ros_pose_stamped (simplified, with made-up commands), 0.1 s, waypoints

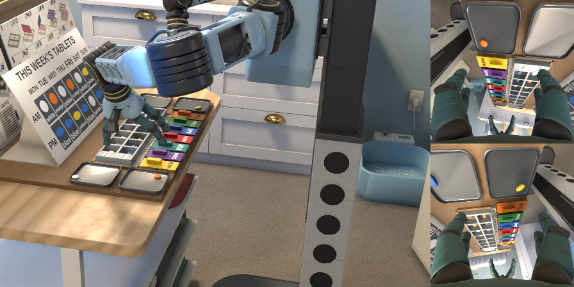R 344 -187 891, -13 44 -89, -99 -2 14, 112, tips 18 -66 131, 19 66 131, -19 66 131, -19 -66 131. L 339 194 891, -12 -44 -89, 99 1 -14, 112, tips 19 67 131, 19 -66 131, -19 -66 131, -19 66 131. Base. Camera -84 1421 1492, 17 -88 -43, -98 -21 3
right_pose: {position: {x: 0.3440, y: -0.1872, z: 0.8905}, orientation: {x: -0.682, y: 0.692, z: 0.208, w: 0.109}}
right_gripper: {position: 0.1117}
right_thumb: {thumb_x: 0.0183, thumb_y: -0.0664, thumb_z: 0.1312}
right_index: {index_x: 0.0186, index_y: 0.0660, index_z: 0.1310}
right_middle: {middle_x: -0.0186, middle_y: 0.0660, middle_z: 0.1313}
right_ring: {ring_x: -0.0186, ring_y: -0.0660, ring_z: 0.1312}
left_pose: {position: {x: 0.3391, y: 0.1937, z: 0.8905}, orientation: {x: 0.672, y: 0.702, z: -0.208, w: 0.111}}
left_gripper: {position: 0.1117}
left_thumb: {thumb_x: 0.0186, thumb_y: 0.0665, thumb_z: 0.1314}
left_index: {index_x: 0.0186, index_y: -0.0656, index_z: 0.1309}
left_middle: {middle_x: -0.0186, middle_y: -0.0660, middle_z: 0.1310}
left_ring: {ring_x: -0.0186, ring_y: 0.0661, ring_z: 0.1310}
base: {forward: 0.0000, left: 0.0000, turn_left: 0.000}

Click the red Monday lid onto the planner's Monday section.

right_pose: {position: {x: 0.3440, y: -0.1881, z: 0.8903}, orientation: {x: -0.683, y: 0.691, z: 0.208, w: 0.109}}
right_thumb: {thumb_x: 0.0185, thumb_y: -0.0649, thumb_z: 0.1315}
right_index: {index_x: 0.0186, index_y: 0.0657, index_z: 0.1314}
left_pose: {position: {x: 0.3390, y: 0.1898, z: 0.8901}, orientation: {x: 0.673, y: 0.702, z: -0.207, w: 0.110}}
left_gripper: {position: 0.1080}
left_thumb: {thumb_x: 0.0186, thumb_y: 0.0605, thumb_z: 0.1314}
left_index: {index_x: 0.0186, index_y: -0.0596, index_z: 0.1309}
left_middle: {middle_x: -0.0186, middle_y: -0.0600, middle_z: 0.1310}
left_ring: {ring_x: -0.0186, ring_y: 0.0600, ring_z: 0.1310}
base: {forward: 0.0007, left: -0.0005, turn_left: 0.001}
